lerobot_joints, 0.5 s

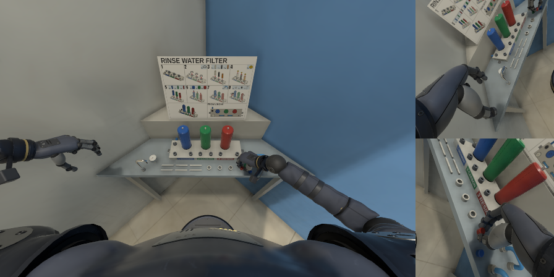R joints 7 47 -42 109 37 -44 4, 417 -184 50, 0 0 -100, 77 64 0, 11, tips 15 34 124, 24 59 125, 6 59 125, -10 42 57, -22 42 51. L joints 29 115 -61 119 139 -28 -63, 347 443 282, 1 0 -100, -79 62 0, 68, tips 15 -5 124, 24 -89 126, 6 -88 125, -10 -40 66, -22 -39 60. Torso joints 888. Base. Head 0 55. Camera 122 0 738, 57 0 -82, 0 -100 0
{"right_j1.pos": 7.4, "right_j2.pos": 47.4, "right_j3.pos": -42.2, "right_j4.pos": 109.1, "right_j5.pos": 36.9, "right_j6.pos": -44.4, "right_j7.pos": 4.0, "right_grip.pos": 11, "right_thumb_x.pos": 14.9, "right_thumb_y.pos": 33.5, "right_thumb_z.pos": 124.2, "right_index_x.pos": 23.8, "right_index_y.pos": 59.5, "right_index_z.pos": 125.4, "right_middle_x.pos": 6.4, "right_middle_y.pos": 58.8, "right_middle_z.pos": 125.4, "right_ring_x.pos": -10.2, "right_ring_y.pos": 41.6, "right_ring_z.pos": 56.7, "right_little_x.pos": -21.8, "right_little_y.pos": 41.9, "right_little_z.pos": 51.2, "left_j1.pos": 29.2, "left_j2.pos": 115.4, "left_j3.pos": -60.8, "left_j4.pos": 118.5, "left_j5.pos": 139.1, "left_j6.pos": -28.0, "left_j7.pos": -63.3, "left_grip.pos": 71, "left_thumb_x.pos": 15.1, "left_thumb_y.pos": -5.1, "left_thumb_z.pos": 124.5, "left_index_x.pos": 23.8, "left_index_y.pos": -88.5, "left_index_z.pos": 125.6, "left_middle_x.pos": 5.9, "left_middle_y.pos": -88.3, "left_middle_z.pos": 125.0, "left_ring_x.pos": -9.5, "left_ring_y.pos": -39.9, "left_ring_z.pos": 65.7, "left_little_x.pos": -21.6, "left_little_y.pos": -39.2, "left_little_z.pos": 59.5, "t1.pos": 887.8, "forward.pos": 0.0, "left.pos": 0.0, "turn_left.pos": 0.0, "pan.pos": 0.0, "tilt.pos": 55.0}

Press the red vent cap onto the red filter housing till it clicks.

{"right_j1.pos": 12.8, "right_j2.pos": 54.0, "right_j3.pos": -37.1, "right_j4.pos": 124.3, "right_j5.pos": 43.5, "right_j6.pos": -58.0, "right_j7.pos": 10.4, "right_grip.pos": 0, "right_thumb_x.pos": 16.7, "right_thumb_y.pos": 43.3, "right_thumb_z.pos": 121.6, "right_index_x.pos": 22.8, "right_index_y.pos": 54.1, "right_index_z.pos": 123.6, "right_middle_x.pos": 6.3, "right_middle_y.pos": 55.0, "right_middle_z.pos": 124.0, "right_ring_x.pos": -10.2, "right_ring_y.pos": 43.1, "right_ring_z.pos": 55.6, "right_little_x.pos": -21.2, "right_little_y.pos": 41.2, "right_little_z.pos": 51.7, "left_j1.pos": 29.2, "left_j2.pos": 115.4, "left_j3.pos": -60.8, "left_j4.pos": 118.5, "left_j5.pos": 139.1, "left_j6.pos": -28.0, "left_j7.pos": -63.3, "left_grip.pos": 71, "left_thumb_x.pos": 15.1, "left_thumb_y.pos": -5.1, "left_thumb_z.pos": 124.5, "left_index_x.pos": 24.5, "left_index_y.pos": -88.4, "left_index_z.pos": 125.5, "left_middle_x.pos": 5.9, "left_middle_y.pos": -88.8, "left_middle_z.pos": 125.0, "left_ring_x.pos": -9.6, "left_ring_y.pos": -40.2, "left_ring_z.pos": 65.0, "left_little_x.pos": -21.2, "left_little_y.pos": -39.1, "left_little_z.pos": 58.7, "t1.pos": 887.8, "forward.pos": 0.0, "left.pos": 0.0, "turn_left.pos": 0.0, "pan.pos": 0.0, "tilt.pos": 55.0}
